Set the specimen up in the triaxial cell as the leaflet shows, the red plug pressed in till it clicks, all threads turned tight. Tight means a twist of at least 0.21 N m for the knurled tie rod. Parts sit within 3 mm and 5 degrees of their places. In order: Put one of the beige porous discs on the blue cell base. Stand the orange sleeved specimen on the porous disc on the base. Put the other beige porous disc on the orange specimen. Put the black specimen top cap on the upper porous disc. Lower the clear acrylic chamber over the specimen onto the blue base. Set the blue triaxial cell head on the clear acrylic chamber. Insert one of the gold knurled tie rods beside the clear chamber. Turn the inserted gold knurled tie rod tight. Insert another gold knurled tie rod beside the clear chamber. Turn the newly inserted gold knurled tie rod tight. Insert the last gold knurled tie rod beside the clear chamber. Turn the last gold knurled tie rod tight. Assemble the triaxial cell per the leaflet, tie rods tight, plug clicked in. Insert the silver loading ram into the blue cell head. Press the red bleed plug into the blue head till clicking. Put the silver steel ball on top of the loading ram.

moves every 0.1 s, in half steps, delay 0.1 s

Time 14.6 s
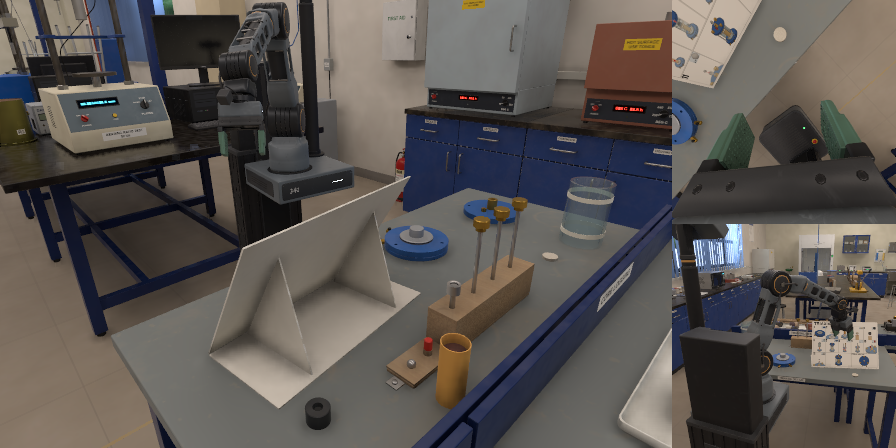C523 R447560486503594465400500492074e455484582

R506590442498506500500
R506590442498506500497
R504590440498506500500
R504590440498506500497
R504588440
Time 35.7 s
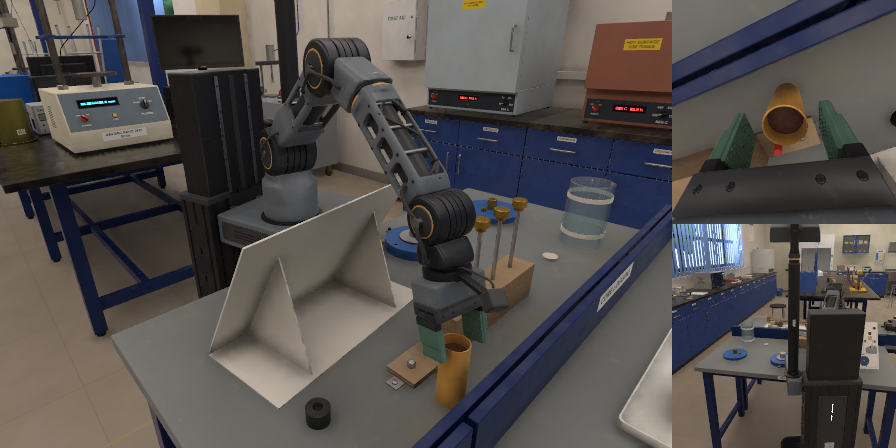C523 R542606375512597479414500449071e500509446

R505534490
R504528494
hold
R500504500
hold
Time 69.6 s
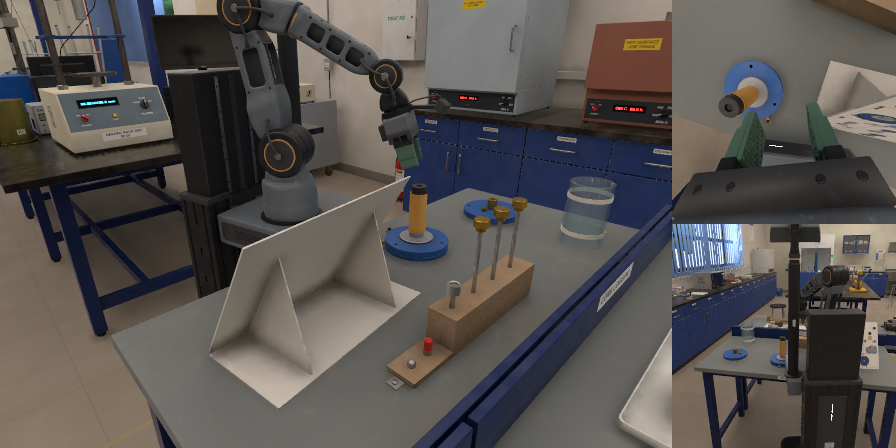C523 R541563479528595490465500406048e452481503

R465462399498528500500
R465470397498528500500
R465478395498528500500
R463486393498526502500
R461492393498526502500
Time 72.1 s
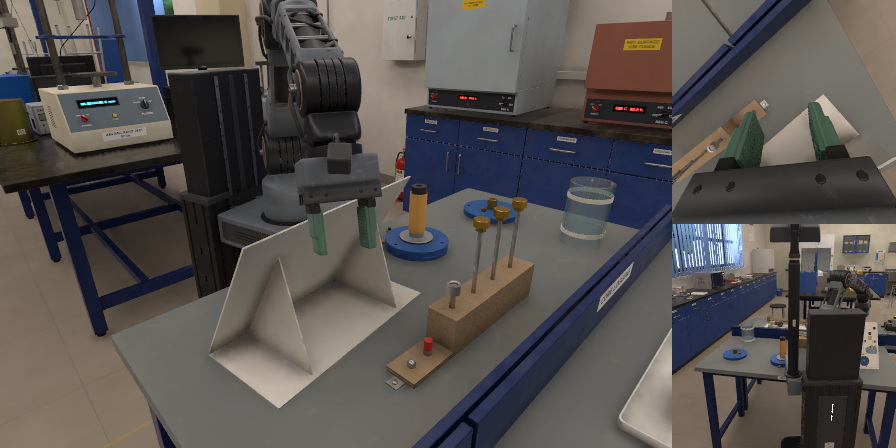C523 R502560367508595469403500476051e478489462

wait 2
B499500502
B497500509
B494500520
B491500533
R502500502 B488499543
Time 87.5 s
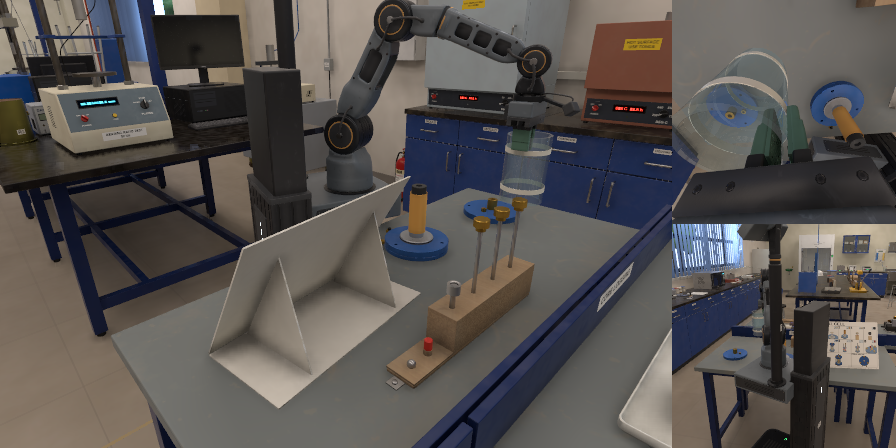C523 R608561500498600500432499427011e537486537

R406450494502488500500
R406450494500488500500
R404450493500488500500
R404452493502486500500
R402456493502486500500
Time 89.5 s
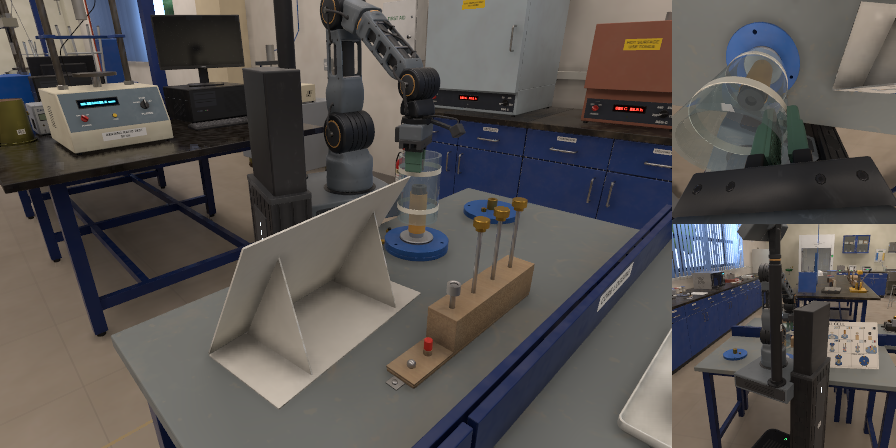C523 R546574496498600501454500411011e507479555

R500538502
R500518502
hold
hold
hold
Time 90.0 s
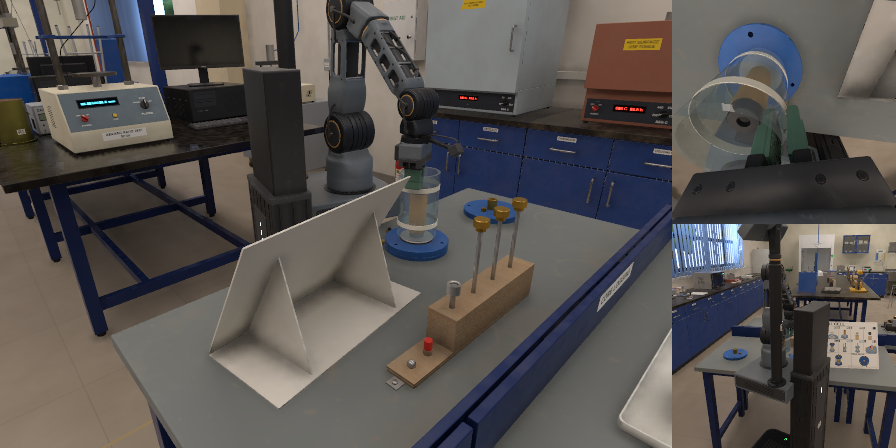C523 R546583496498600501454500411011e510479550

R502506498502498498500
R502514498
R500518498504500500500
R500514500
R500508500
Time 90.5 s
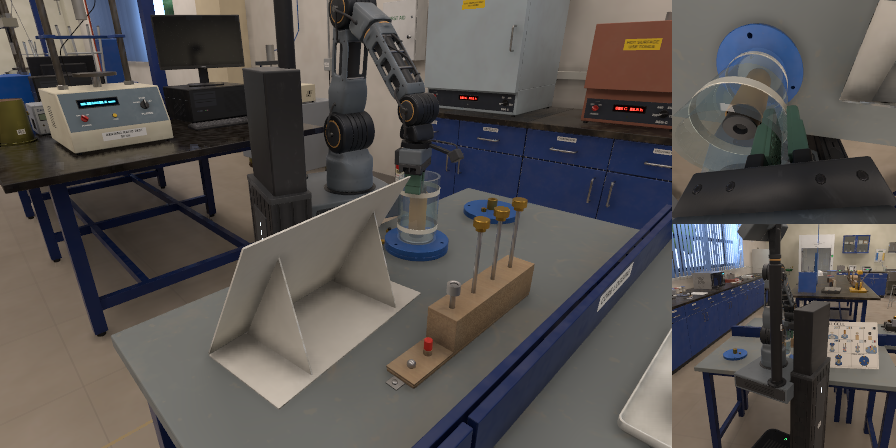C523 R546586495498600502455501411011e512479547

hold
hold
R500498500
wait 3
R500500500500500500510
R502502500500500500506
hold
R502502500
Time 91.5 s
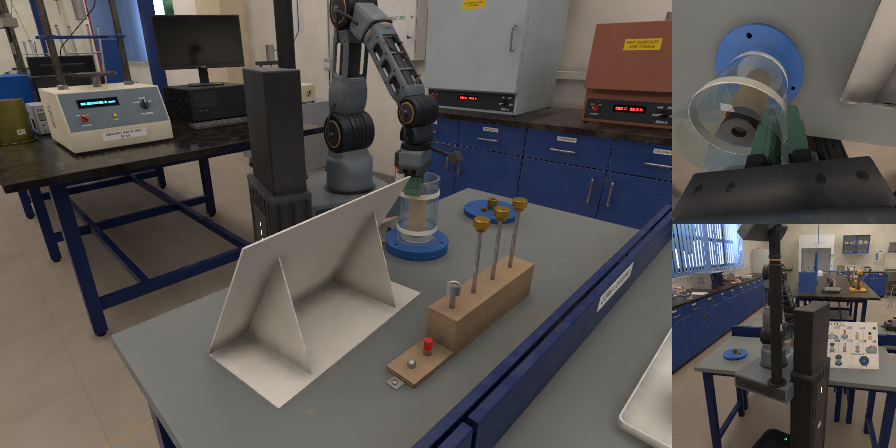C523 R546587495498600502455501411011e512479546

hold
hold
hold
hold
R500478500
R502454504
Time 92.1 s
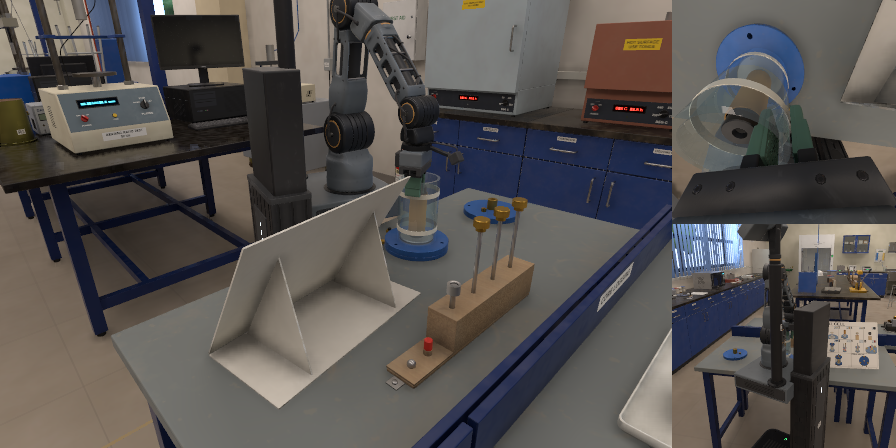C523 R547587495498600503455502411017e512480546

R506436522500494498500
R517434547500486498503
R527450574502478496500
R534470593504474496505
R537480601504472494500
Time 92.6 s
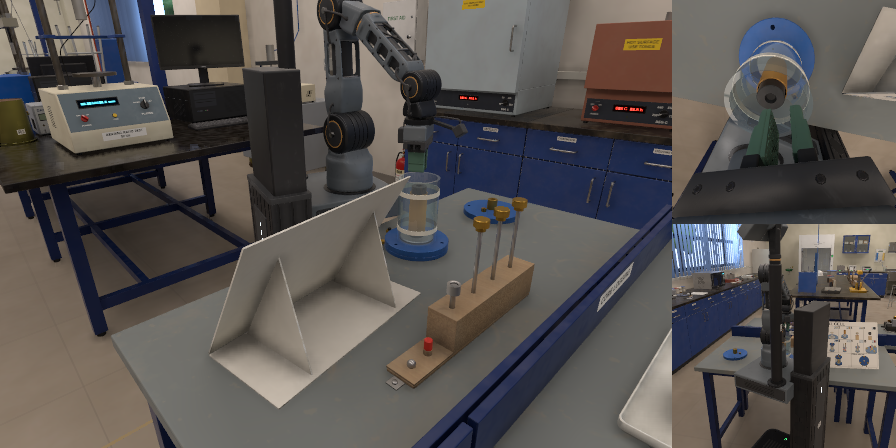C523 R550573504500600502463502407017e503480559

R537482605504472494506
R537482605504472494500
R537482603504470494500
R537482603504470494500
R537482605504470494504
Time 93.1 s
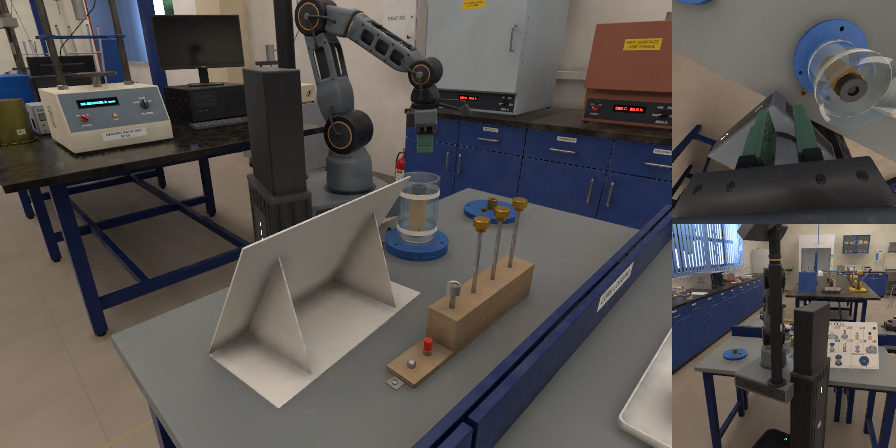C523 R559567531503600505489505401023e488483563

R533484606506470494500
R527484608506470494500
R516486611504470494500
R508490611504472494504
R501494610504470494500
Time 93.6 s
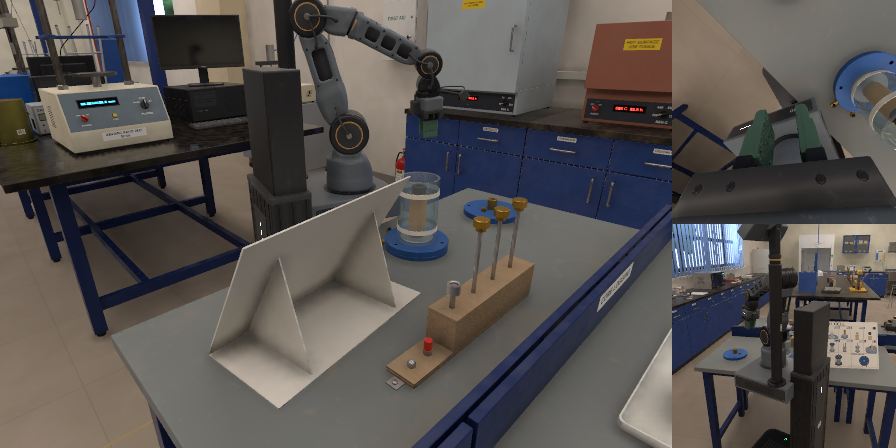C523 R566563559506599509516508402027e483483552

R495496610506470494500
R488498613506470496500
R484500611504472496503
R480502611504472494500
R479502609504472494500
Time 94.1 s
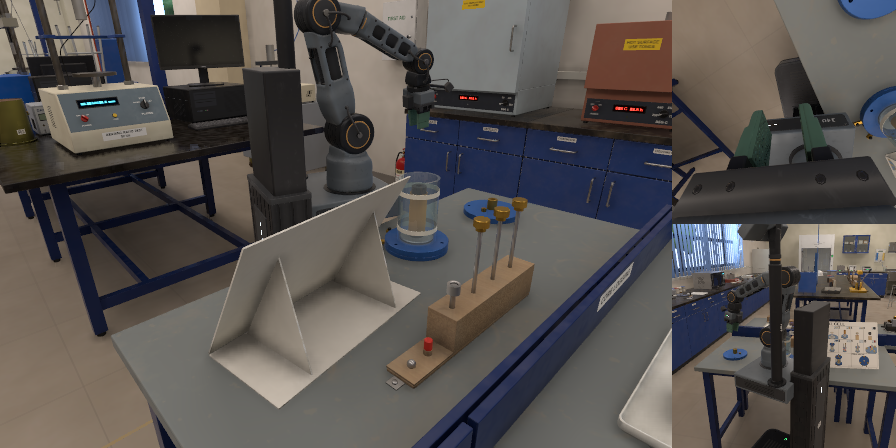C523 R564562585507599513540509409034e491482542

R478500611504470496500
R480502611504470496504
R478504611506470494500
R475506609504472494500
R469510608504470496500
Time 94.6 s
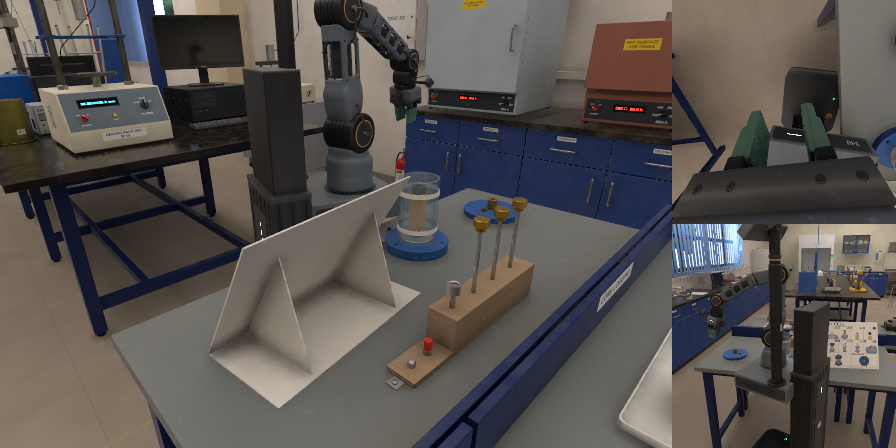C523 R558562613508598517563509422038e504479547

R463516606504470496503
R455522599504470494500
R447528597504470494500
R442534590504470496500
R438538586504470496504
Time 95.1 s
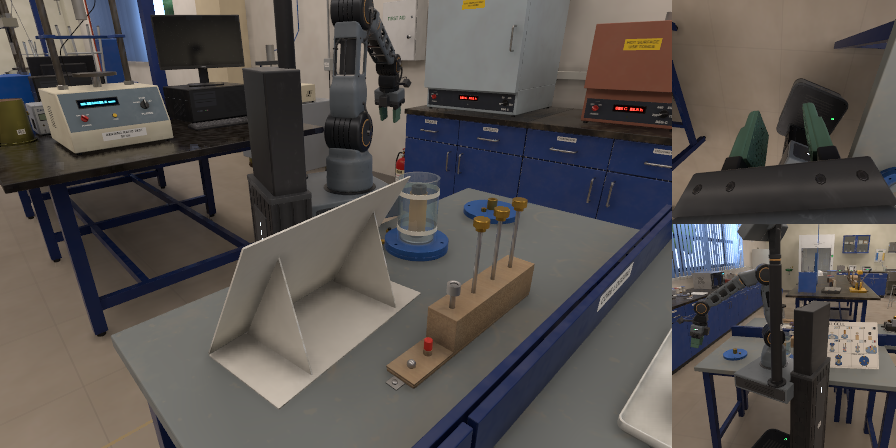C523 R547566643507597523583507445041e513480562

R434542582506470494500
R432542580504470494500
R431542577504470496500
R431544577504472496503
R431546577504472496500
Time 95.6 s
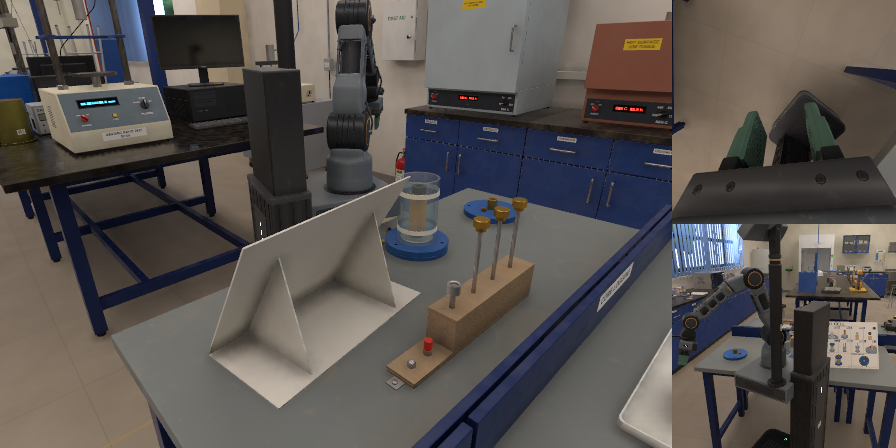C523 R529577664505596528595504469045e514484579

R433544578504470494500
R435542574504472494500
R439538568504474496500
R452532553502480498500
R469522536502486498503
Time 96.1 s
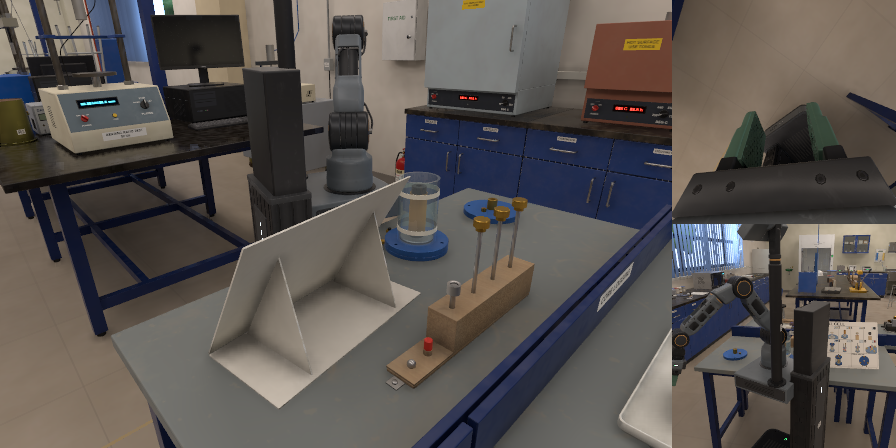C523 R512587683501595531600500494048e510493597

R485512517
R496504506
hold
hold
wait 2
B497500499
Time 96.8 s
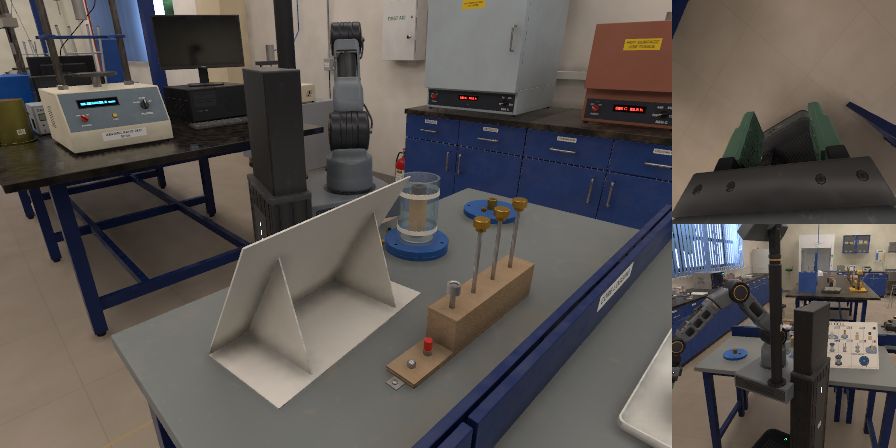C523 R508590688500595532600500500051e509496601

B489500497
B477500495
B465500494
B455500493
B447500490
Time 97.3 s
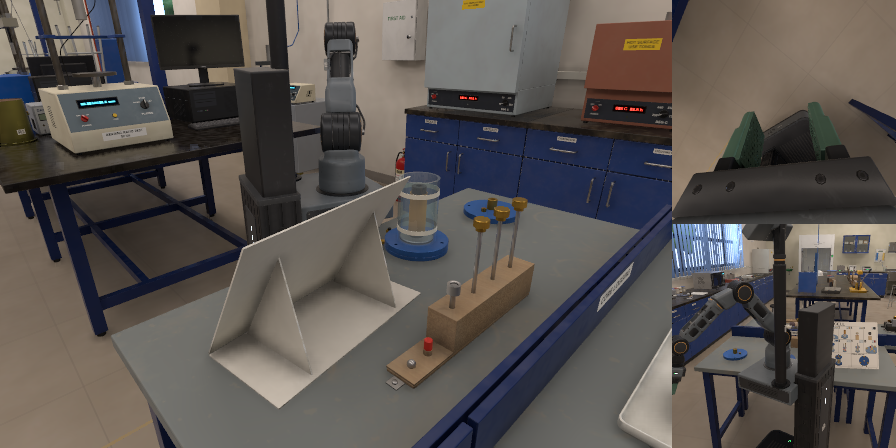C523 R503591684501595532600500498051e502496597

B441500486
B436500484
B434501483
B434501482
B437501483
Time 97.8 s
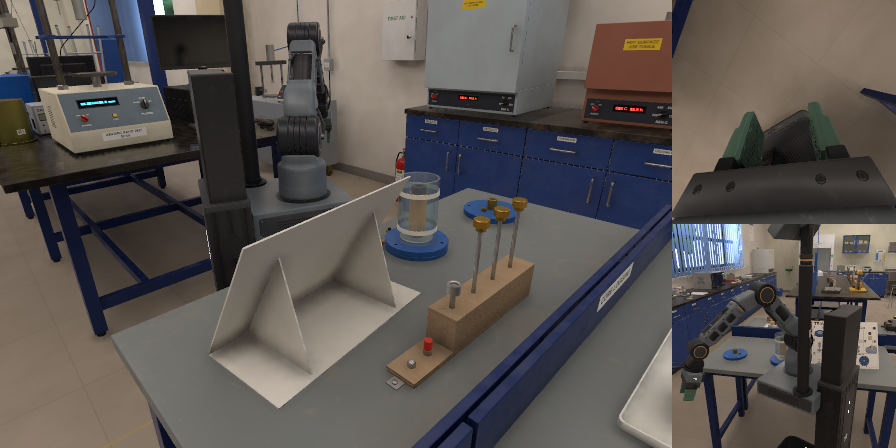C523 R480590672503595532600500493051e475496585

B443500486
B449500487
B459500488
B469500490
B481500494
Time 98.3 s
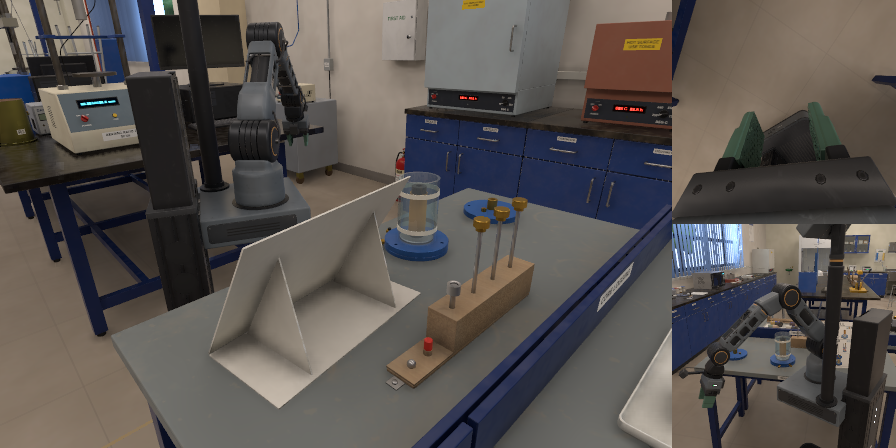C523 R459590661504595532599500487051e450496575

B492500496
B500500490
B501500476
R502500500 B500500459
B500500446
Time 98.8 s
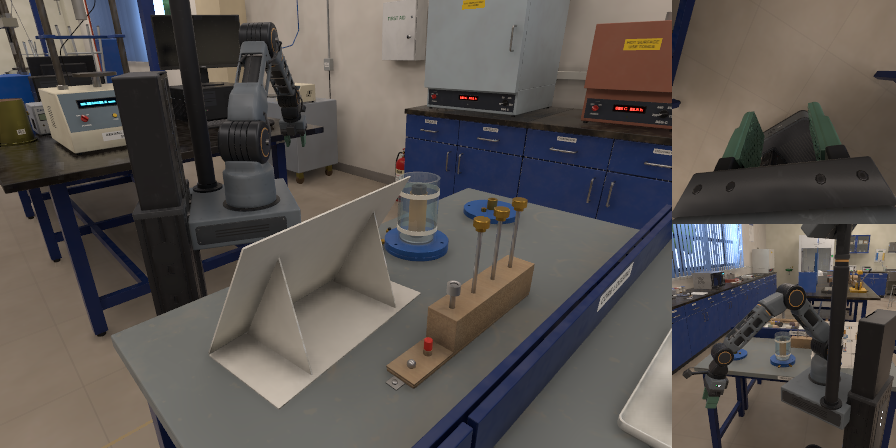C523 R460591659505595532599500484051e447496573

R504500498 B500500437
B500500430
B500500426
B500500426
B500500428
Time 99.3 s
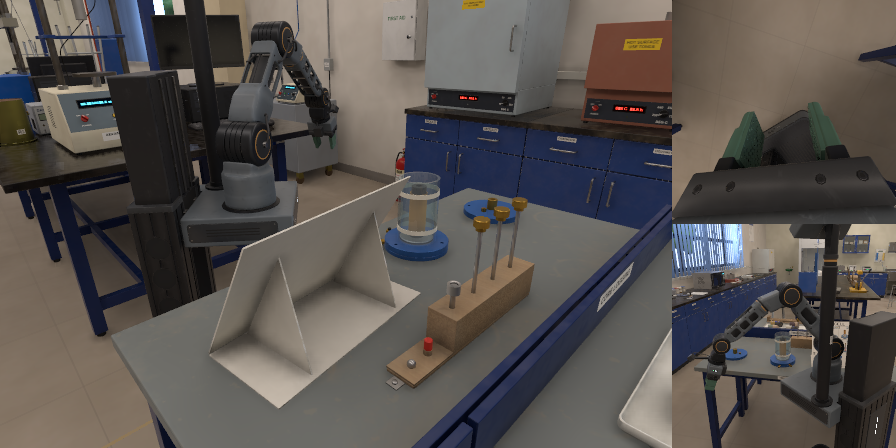C523 R491590647512595530592500462051e458496566

B501500435
B501500446
B500500457
B500500472
R498498502 B500500487
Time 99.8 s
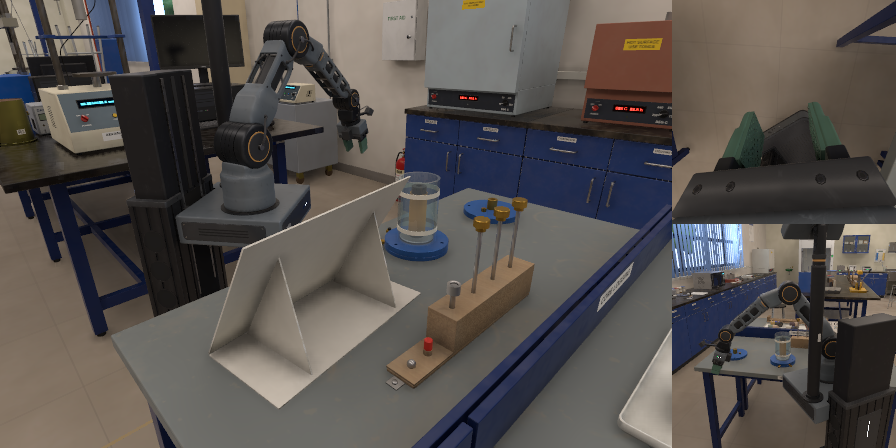C523 R518591629519595526581500442051e468496557

R498500502 B502500493
B507500485
B512500470
B517499454
R502500498 B522499443
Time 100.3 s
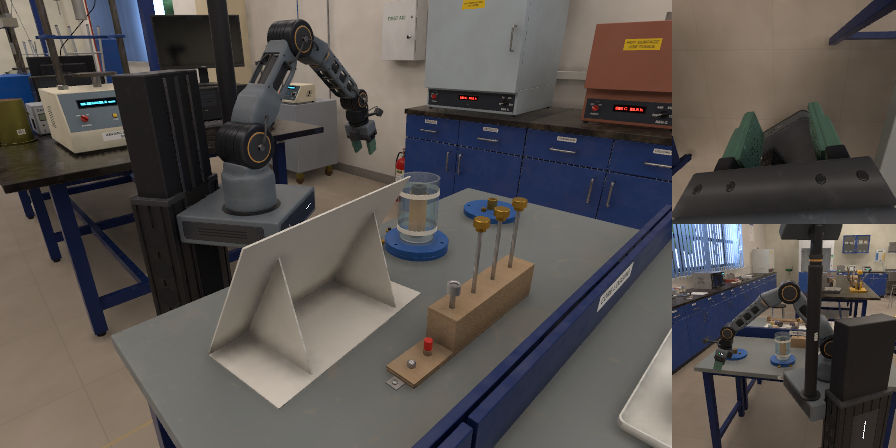C523 R524590624520595525578500438051e472496554

R502500498 B526498435
R504500496 B528498429
B530498423
B531498424
B530498425
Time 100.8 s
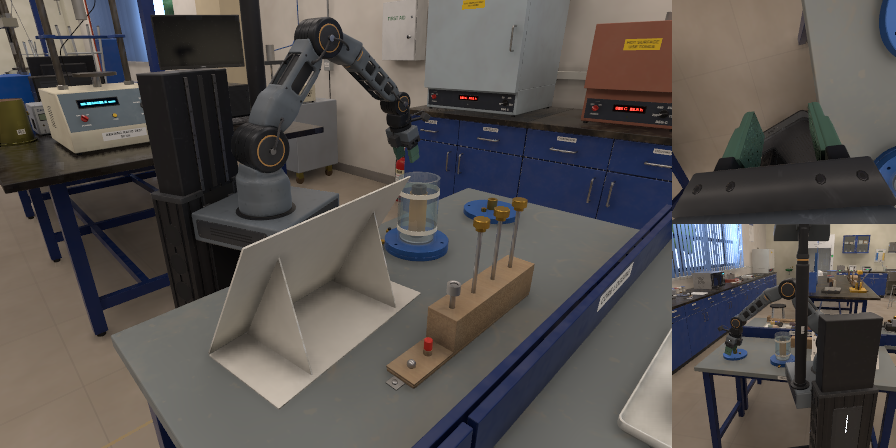C523 R557590594525595520562500422051e492496537

B529498427
B526498434
B523498444
B518499456
R498500502 B513499469
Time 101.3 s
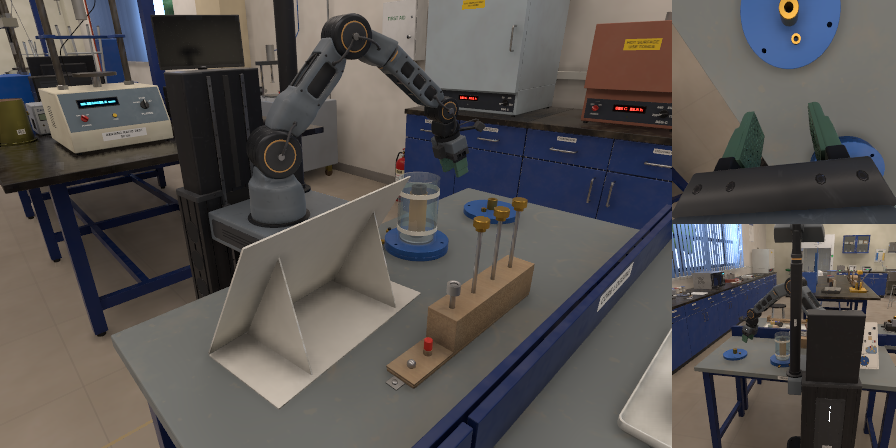C523 R587590548530595512538500408051e507496514

R498500504 B507499483
hold
R500498504
hold
R500500500
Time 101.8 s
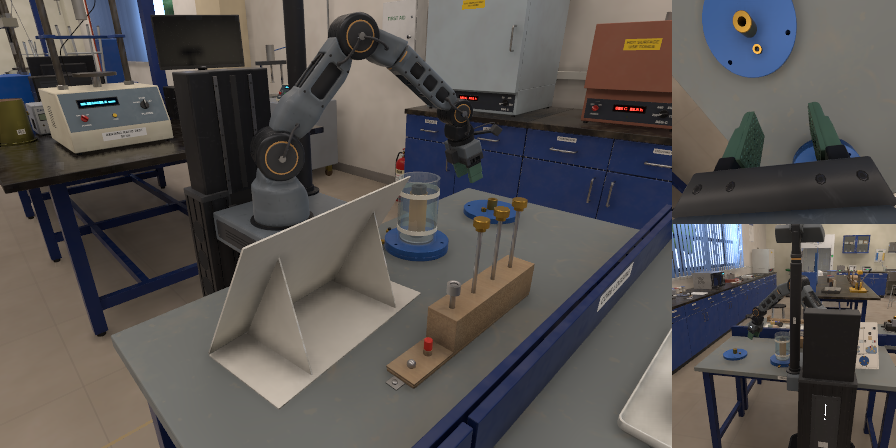C523 R592591537530595510532500405051e510496508

hold
hold
R515508511500492500500 B500500500
R534516526500484500500
R553528542500474500500
